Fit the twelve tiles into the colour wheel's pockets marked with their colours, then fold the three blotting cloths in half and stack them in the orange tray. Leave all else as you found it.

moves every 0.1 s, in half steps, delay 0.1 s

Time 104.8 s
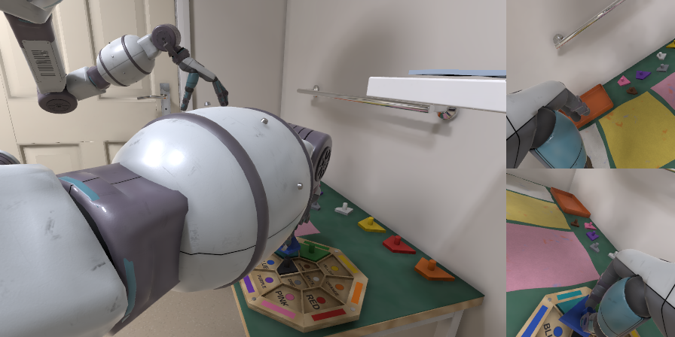C518 R520576379495599511544492589000t522546653i524573654m509556579e452514255 L457527511501600500404501472119t521514652i530370654m506370654e327519510

R474500496502464502500
R473500494502466502500
R473502494502466502500
R480516496502472500500
R486530497502480500500e509502507
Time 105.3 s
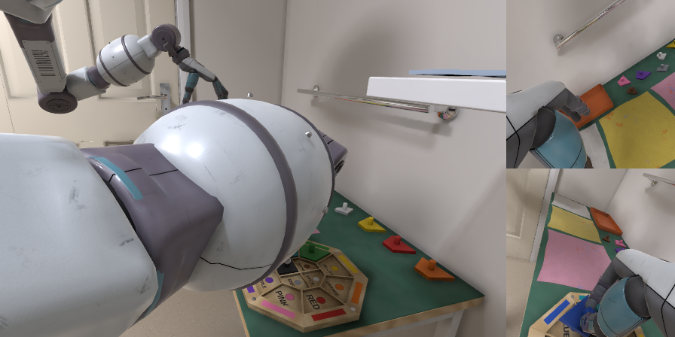C518 R513576378492599510514491599000t522546653i524573654m509556579e456509253 L457527511501600500404501472119t521514652i530370654m506370654e327519510

R492532499500490502500
R498522500
hold
R500504500
hold
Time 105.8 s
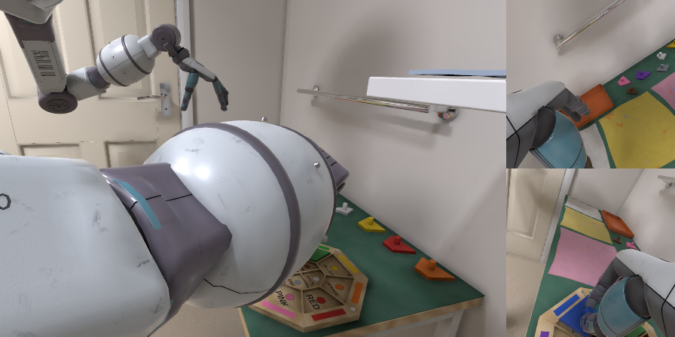C518 R511582378491599510507491599000t522546653i524573654m509556579e457510254 L457527511501600500404501472119t521514652i530370654m506370654e327519510

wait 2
R500502502502498500500
R500504502
R498506502502496500500
R498506502
R500508500
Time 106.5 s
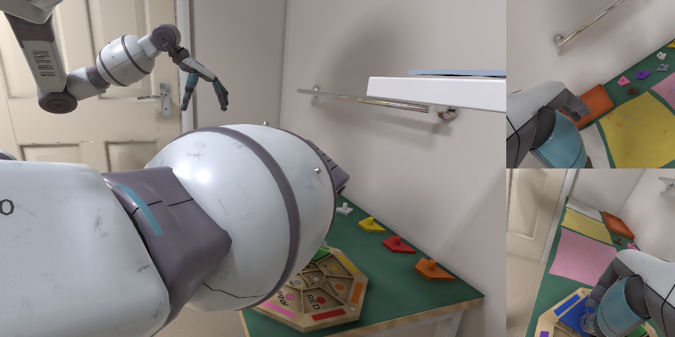C518 R511583378491599511506489599000t522546653i524573654m509556579e457511255 L457527511501600500404501472119t521514652i530370654m506370654e327519510

R500508500
R500508500
R502506498
R504504498
R506500498
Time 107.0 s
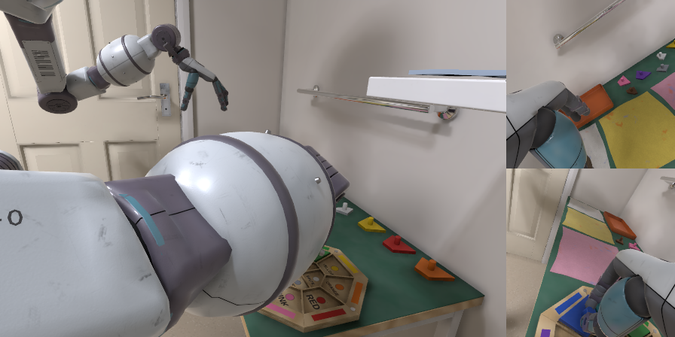C518 R511585378491599511505489599000t522546653i524573654m509556579e457511255 L457527511501600500404501472119t521514652i530370654m506370654e327519510

R506500498
R504502498498500498500
R500504500496500494500
R496504500495500492500
R496504500495500490500
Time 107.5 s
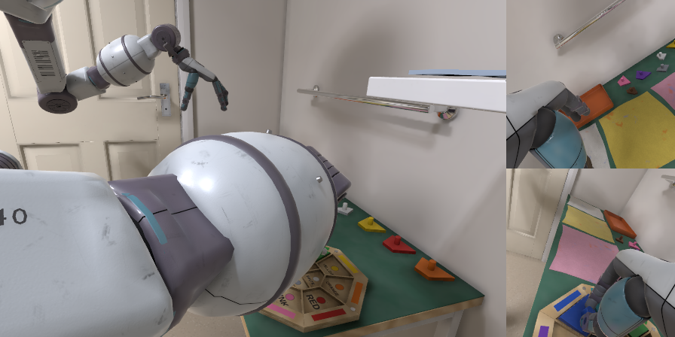C518 R512585378492599510505491599000t522546653i524574654m509556579e457511255 L457527511501600500404501472119t521514652i530370654m506370654e327519510

R496506502495500490500
R496506502495500490500
R496506502495500492500
hold
hold
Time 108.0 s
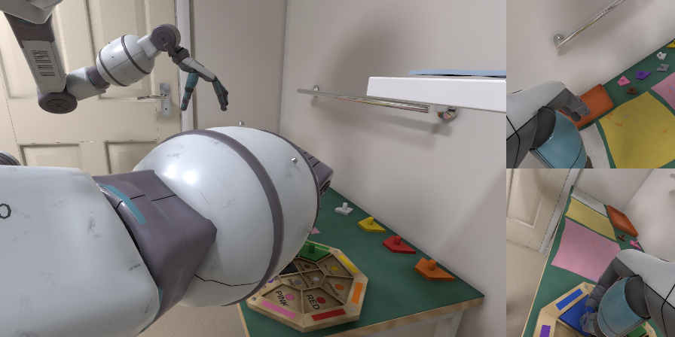C518 R511586378500600506504494600000t522546653i524574654m509556579e456511255 L457527511501600500404501472119t521514652i530370654m506370654e327519510

R500500500
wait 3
Rt501509497i501492497
Rt500504499i500496499
Rt500499500i500501500
hold
Rt500499500i500501500
Rt500499500
Rt500497500i500502500
Rt500492500i499506500m500500502
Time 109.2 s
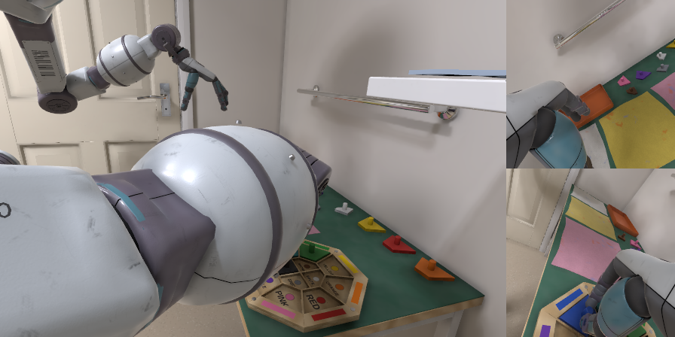C518 R511586378501600505504495600001t522544653i524576655m509556579e456511255 L457527511501600500404501472119t521514652i530370654m506370654e327519510

Rt500488500i499508500m500499506
Rt500487500i499505500m500500507
Rt499490500m500500507
Rt499498500m500500503
Rt500503500m500500503
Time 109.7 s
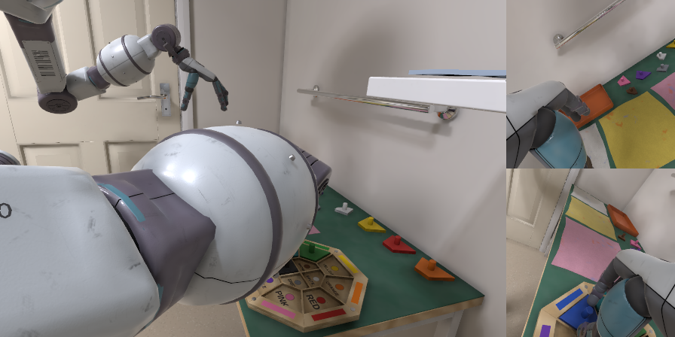C518 R511586378501600505504495600018t522530653i523583655m509555586e456511255 L457527511501600500404501472119t521514652i530370654m506370654e327519510

Rm500500503
hold
Rm500500503
hold
Rm500500502
Rm500500502e486516505
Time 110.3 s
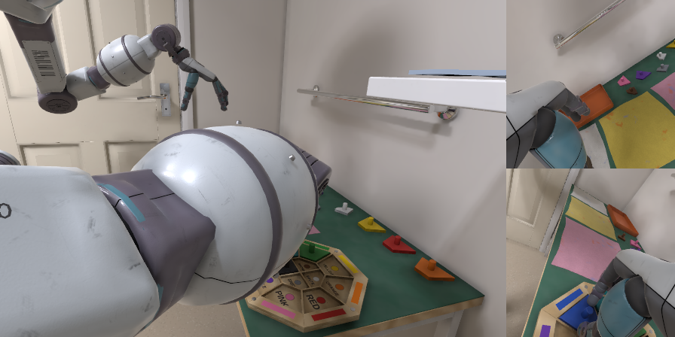C518 R511586378501600505504495600015t522533653i523583655m509555591e456511255 L457527511501600500404501472119t521514652i530370654m506370654e327519510

Re469536514
R498502502e459546521
Re458548523
Re456550527
Re454550530
